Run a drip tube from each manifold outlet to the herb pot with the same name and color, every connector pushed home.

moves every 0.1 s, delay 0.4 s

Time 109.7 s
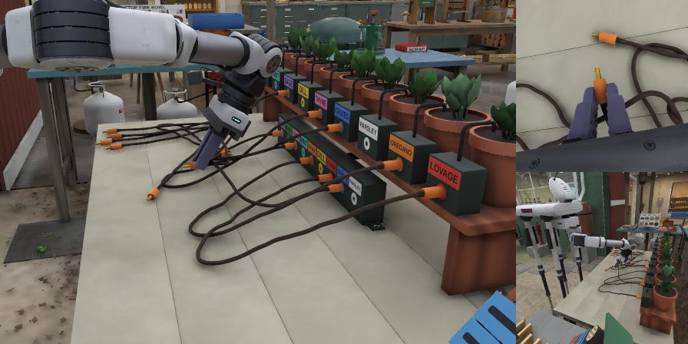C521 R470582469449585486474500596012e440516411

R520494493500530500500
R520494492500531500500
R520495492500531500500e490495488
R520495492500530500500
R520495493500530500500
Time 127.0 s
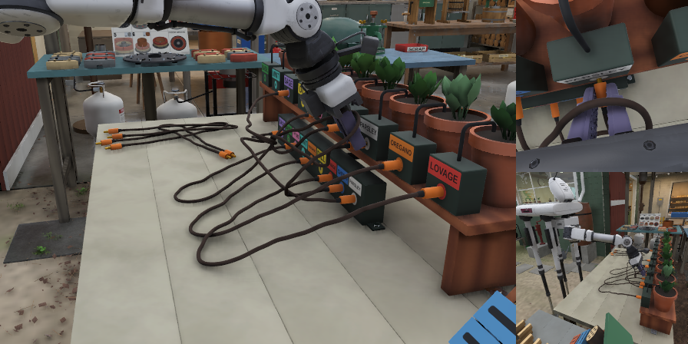C521 R540565447547587512526500403012e430503401

hold
hold
R505500502500500498500
R501500500500500499500
R498500499
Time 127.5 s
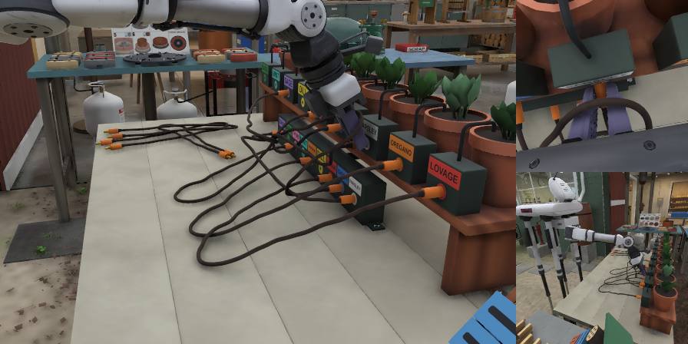C521 R541565448547587512526500403012e431504403

R497500499500500500500
R496500499
hold
hold
R499499500500500500500
hold
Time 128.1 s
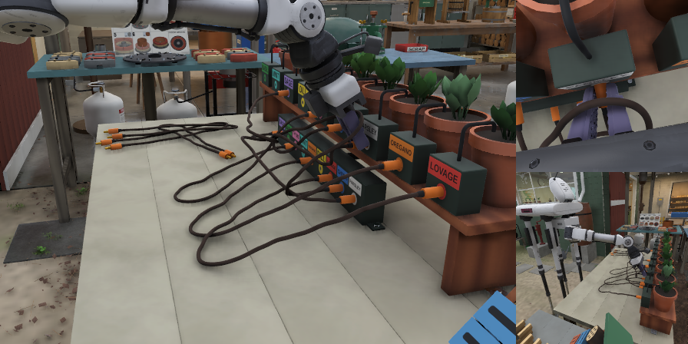C521 R541565448548587512525499403012e430503402

hold
hold
R500500500
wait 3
R500500500500500500512
hold
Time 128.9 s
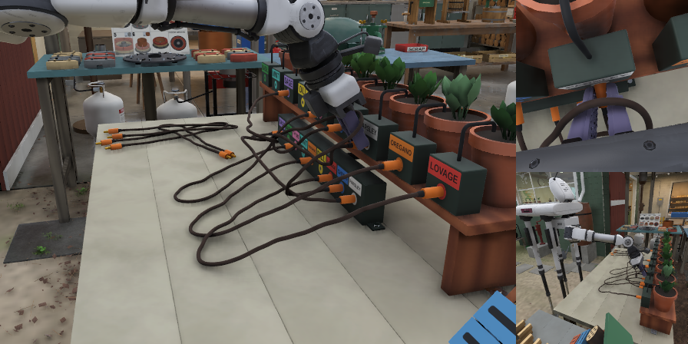C521 R541565448548587512525499403012e430503402

hold
hold
hold
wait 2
R496493499500500501500
R489482497500500502500
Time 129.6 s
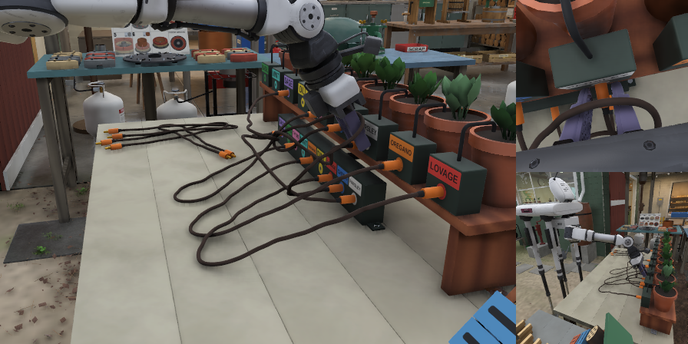C521 R541565448548587512525499403023e431503402

R483470496e487490490
R480462495e484494486
R477463501e485499485
R474470510e487503486
R469482523e490502489
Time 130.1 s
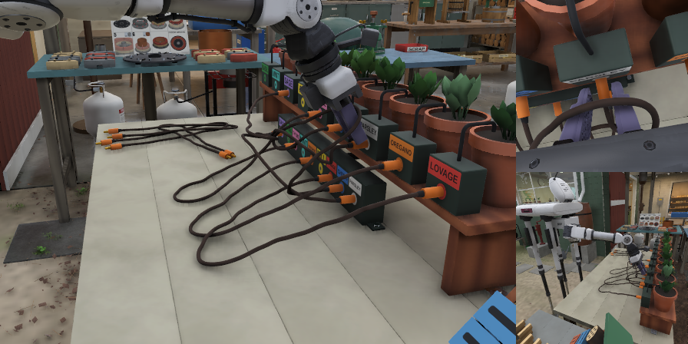C521 R537559447547588512525499403023e428501401

R466493534500499500503e493505491
R463501542e497504495
R462504545e499500499
R461504545500500501500e501495503
R461504545e506503504
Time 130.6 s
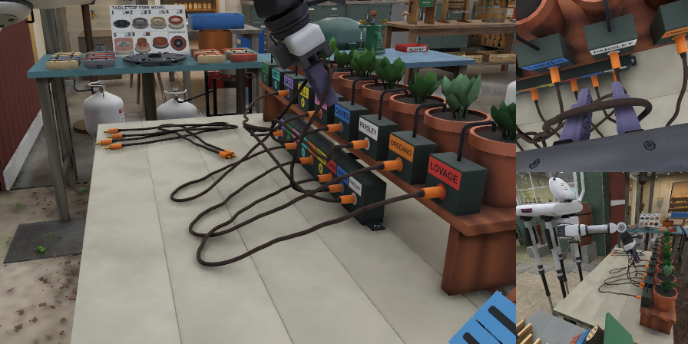C521 R524547454547587512525499403024e422501394

R462505545e509505506
R464505543
R470503536
R477502527e508499508
R486502515e507505505
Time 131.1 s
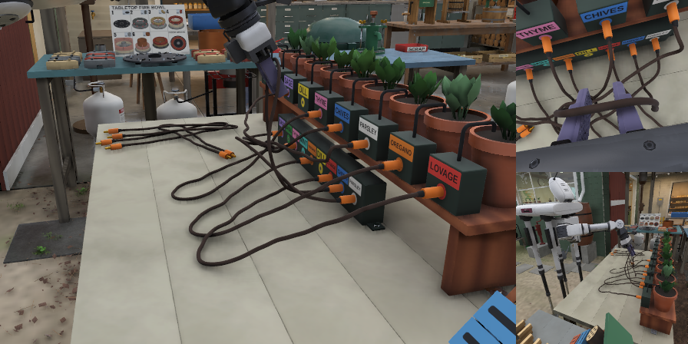C521 R504549476547588512526499403026e423502395

hold
R499500501
hold
hold
R490504495
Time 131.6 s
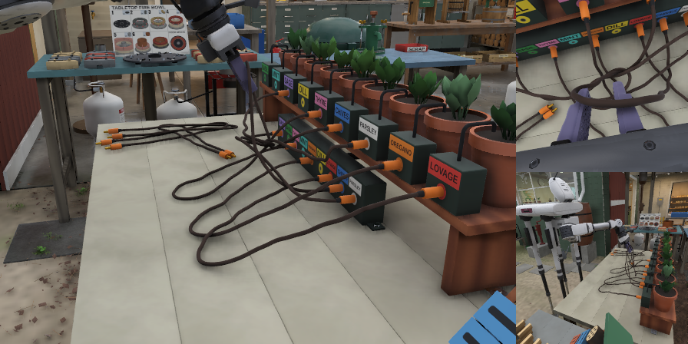C521 R494550487547588512526499403026e426501398

R478509489
R466514483
R460518481
R458524480500500502500
R459528482499500505500
R461533485498500508500
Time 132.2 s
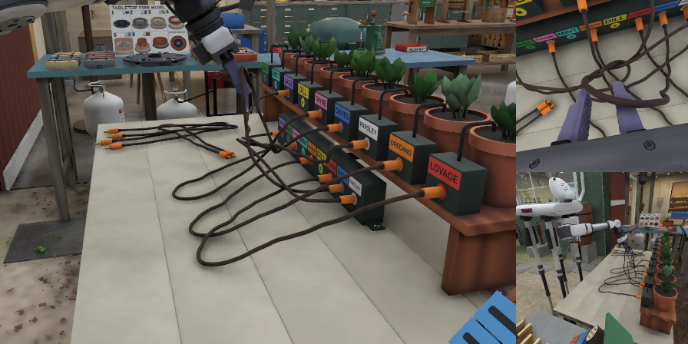C521 R488552485547588512526499403026e421502393

R463537488497500510500
R462538490497500512500
R460535492496500514500
R458526493496500516500
R459516495496500516500
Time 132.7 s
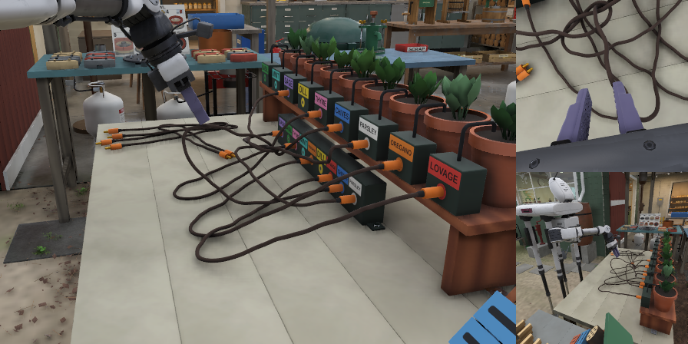C521 R468566476541591511526500403026e411507384

R466508497497500514500
R476504498497500511500
R487501499
hold
hold
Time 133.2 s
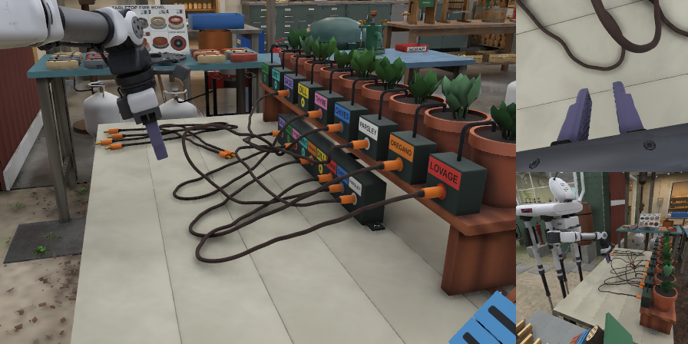C521 R450579472520598505526500403026e411509383

hold
hold
hold
hold
R505501511501505499500
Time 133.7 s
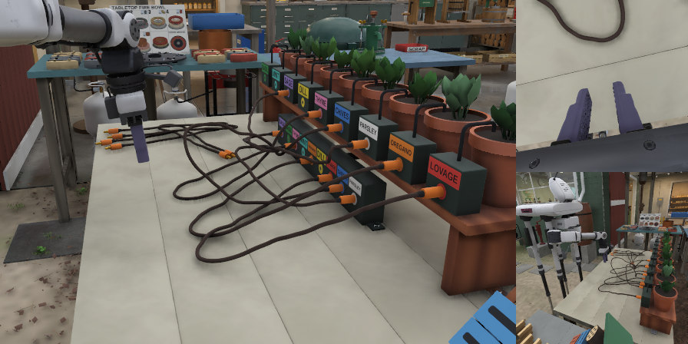C521 R443580471510599502526500403026e411508384

R511503523501511496500
R519504537501518493500
R523504545500524491500
R525504551500528489500e553491560
R525505552499530488500e551493569
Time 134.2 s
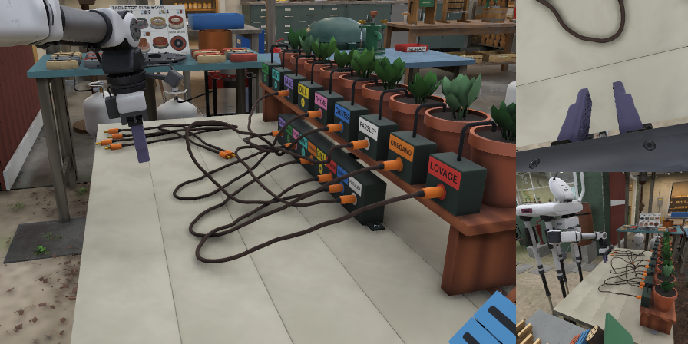C521 R444580474511599503522500402026e416507387

R525505552498531488500e546495576
R525505551496532488500e540498582
R525505551495532488500
R525505552494531489500
R524504550494528491500
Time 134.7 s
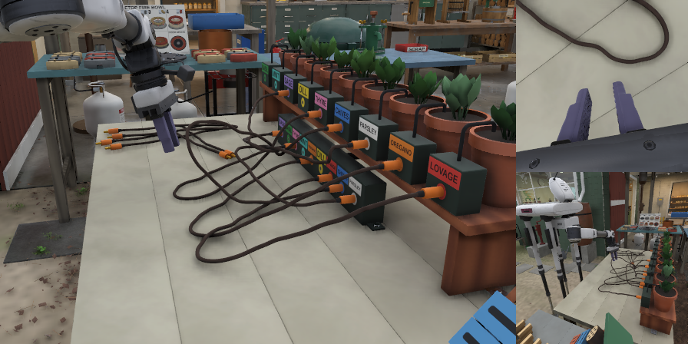C521 R456582497528596493478499403026e440503417

R522504546494525492500
R518504536495519495500
R512503526496512497500
R506501513498506498500
hold
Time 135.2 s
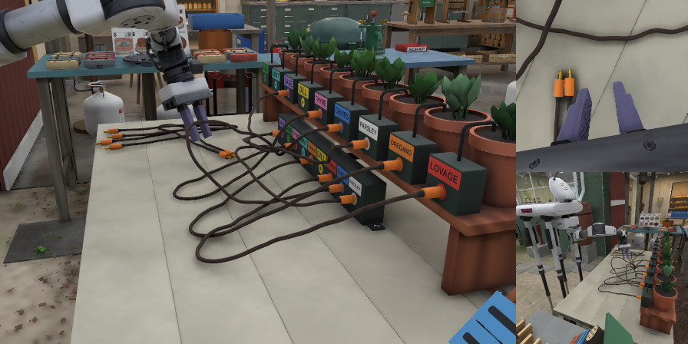C521 R468584522535588467432499427026e451507458

R501500500
hold
hold
hold
R500500500500500500487
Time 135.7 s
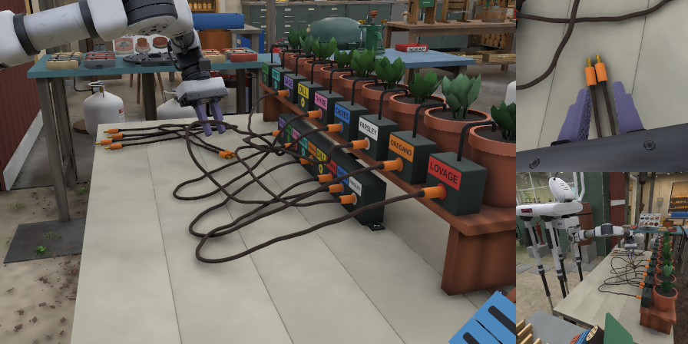C521 R473585532533584457421500439026e451510469

hold
hold
hold
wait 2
R500501499
R500509498500499500500
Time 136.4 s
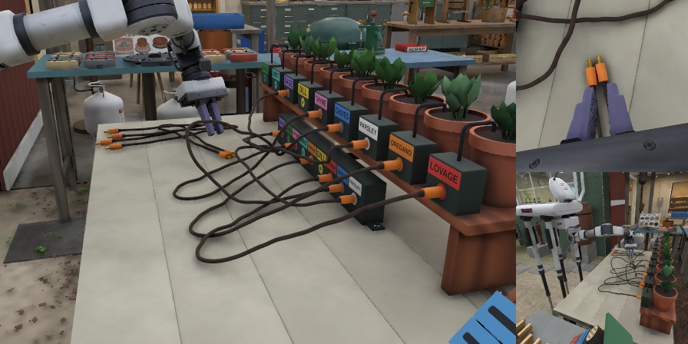C521 R473585532533584457421500439013e451510469

R501517496
R501521496501499501500
R501519497
R500517498
R500514499500499500525
R500509500
hold
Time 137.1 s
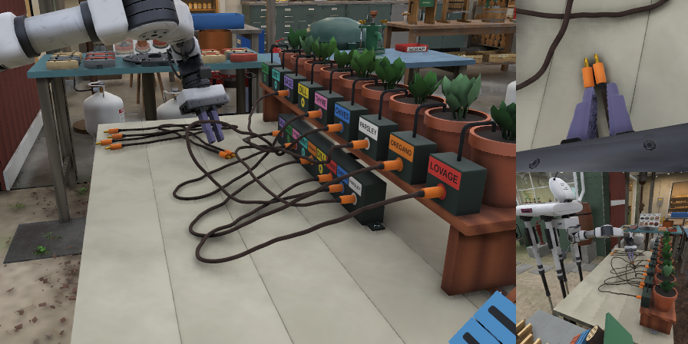C521 R473592530533585458422500438013e452513468

hold
hold
hold
R500500500500500500482
hold
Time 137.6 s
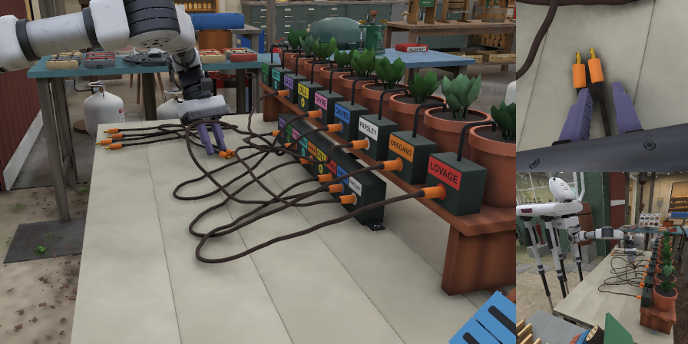C521 R473596530533585459422500437038e452515469

hold
hold
hold
hold
R501500499
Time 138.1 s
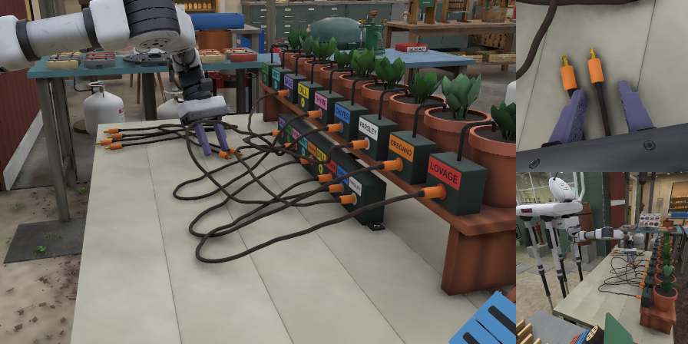C521 R473597530533585459422500437038e453515469

R504500496
R508500491
R510500489
R510500490
R506500494
hold
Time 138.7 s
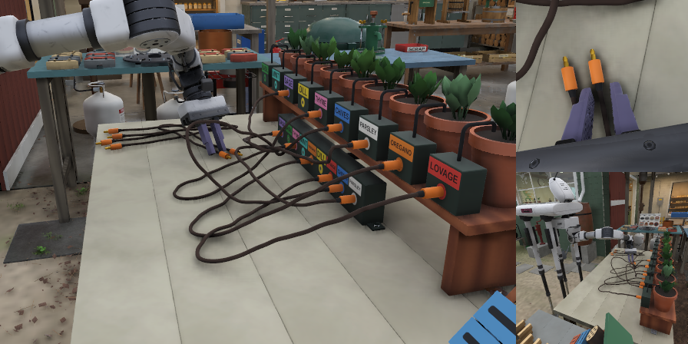C521 R474597529533585459422500437020e453515467

hold
hold
R500500500500500500480
hold
hold
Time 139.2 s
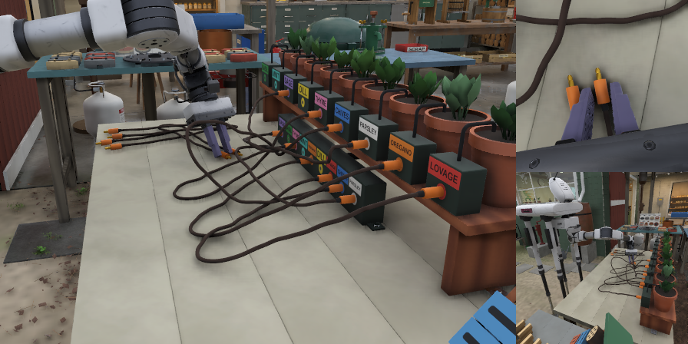C521 R477597526533585459422500437020e453515465

hold
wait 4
R501490504
R503479508500497500500
R505472515500491500500
R507474520500485499500
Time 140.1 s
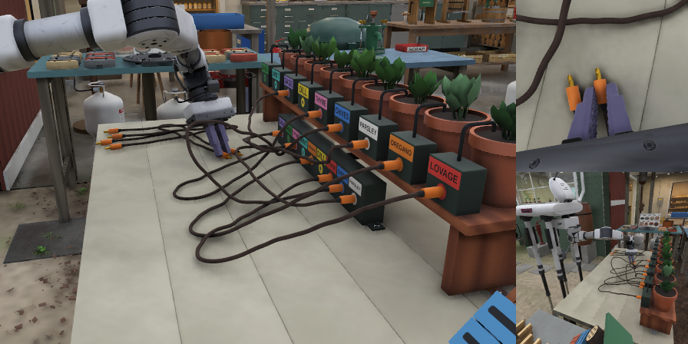C521 R477597526533585459422500437012e453515465

R509477525500482499500
R510480526500481500500
R511482526500480500500
R512484525500480500500
R512486525500480500500
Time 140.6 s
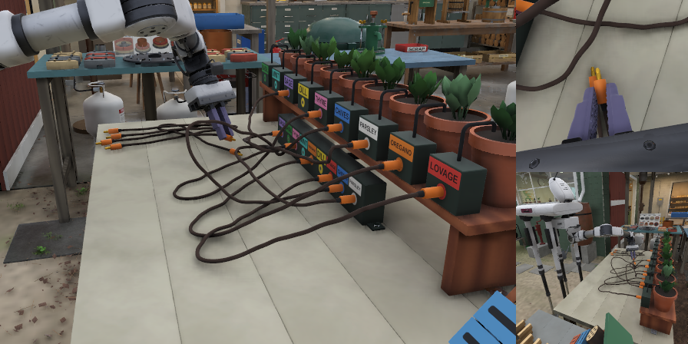C521 R480585534540585465434500425012e451509467

R512487525501480500500
R512487525501480500500
R512486524501481500500
R512487524500481500500
R512487525500481499500
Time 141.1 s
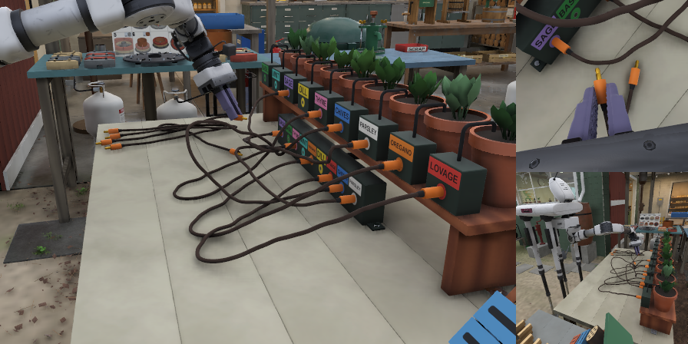C521 R486577547549585480464499407012e450505470

R513487526500480500500
R514486527501480500500
R515487527501481500500
R514488526501482500500
R513490522500486500500
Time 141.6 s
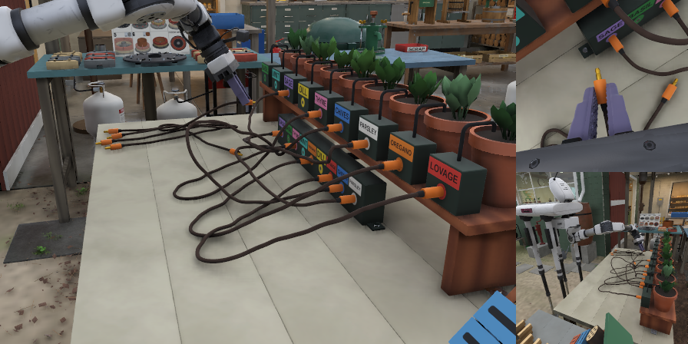C521 R492571559553585498497499400012e450505471

R510492516500490500500
R506496509500494499500
hold
hold
hold
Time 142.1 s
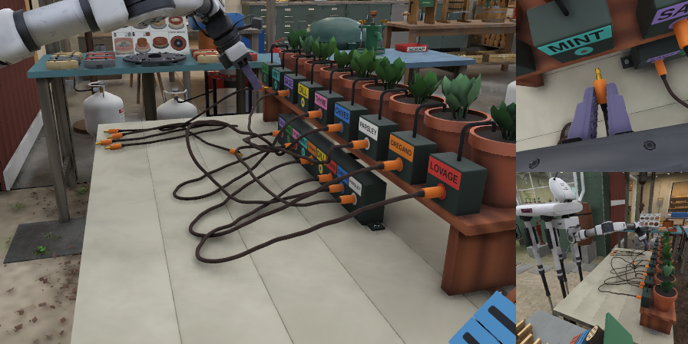C521 R498565571551585512524500403012e449507475

R500500500
hold
R504500501500500501500
R507500502
R510500503
R509500503
